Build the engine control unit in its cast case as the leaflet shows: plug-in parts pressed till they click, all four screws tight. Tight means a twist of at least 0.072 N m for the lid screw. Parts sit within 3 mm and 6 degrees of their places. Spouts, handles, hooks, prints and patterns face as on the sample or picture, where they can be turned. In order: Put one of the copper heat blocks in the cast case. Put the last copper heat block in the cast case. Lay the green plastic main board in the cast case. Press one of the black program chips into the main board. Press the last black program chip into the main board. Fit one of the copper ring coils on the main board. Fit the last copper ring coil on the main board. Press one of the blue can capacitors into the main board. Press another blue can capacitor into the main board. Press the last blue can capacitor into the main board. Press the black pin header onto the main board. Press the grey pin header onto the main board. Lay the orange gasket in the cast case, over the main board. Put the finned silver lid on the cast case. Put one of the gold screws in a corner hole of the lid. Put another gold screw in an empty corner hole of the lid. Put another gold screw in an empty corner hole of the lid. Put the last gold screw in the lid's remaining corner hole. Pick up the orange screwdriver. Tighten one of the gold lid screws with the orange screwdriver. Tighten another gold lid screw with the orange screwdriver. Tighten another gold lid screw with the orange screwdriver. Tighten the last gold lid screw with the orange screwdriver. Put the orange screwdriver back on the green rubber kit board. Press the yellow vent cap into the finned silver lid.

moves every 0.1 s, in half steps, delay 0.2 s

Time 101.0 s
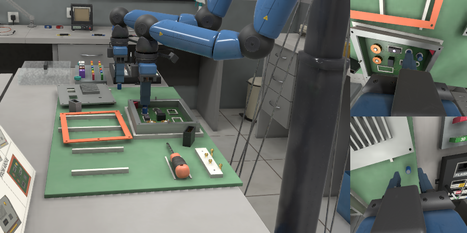C520 R450609649500600500479500598048e530547639 L480603568500600500477500597000e555548540

L553490431500452500540
L563496419500442500540
R500500500 L566500414500438500540
L566502414500438500529
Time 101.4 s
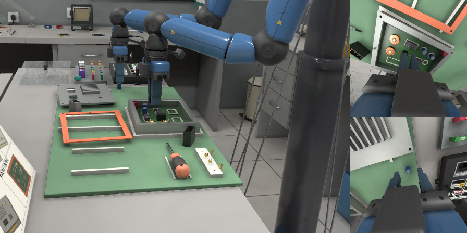C520 R450609649500600500479500598048e530547639 L491601554500600500445500584025e568551533

L566502414498438499500
L566500416498440499500
L559500425500446500500
L552504435500452500500
